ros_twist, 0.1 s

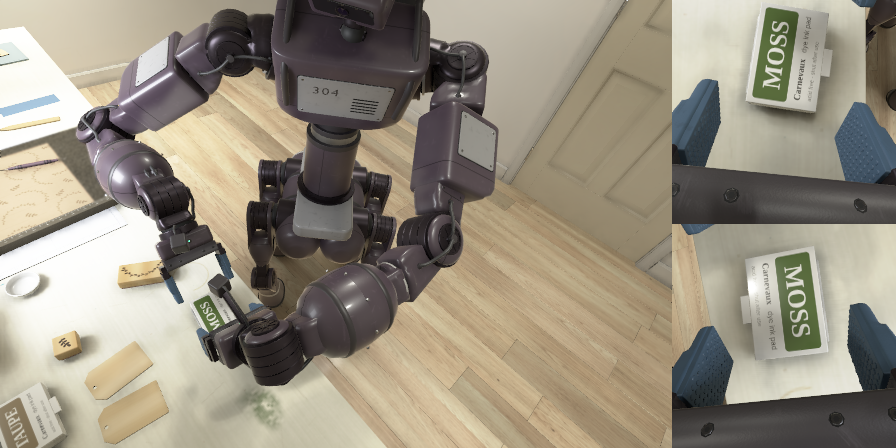R 594 -232 69, 56 46 -69, 63 -78 -1, 87. L 677 -160 73, -52 -50 -70, -63 77 -9, 87. Camera 977 -47 696, -67 7 -74, -3 99 13

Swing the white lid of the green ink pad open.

right_twist: {linear: {x: -0.002, y: -0.003, z: -0.023}, angular: {x: 0.06, y: -0.11, z: 0.00}}
right_gripper: {position: 0.087}
left_twist: {linear: {x: -0.017, y: -0.017, z: -0.032}, angular: {x: -0.08, y: 0.02, z: -0.09}}
left_gripper: {position: 0.087}
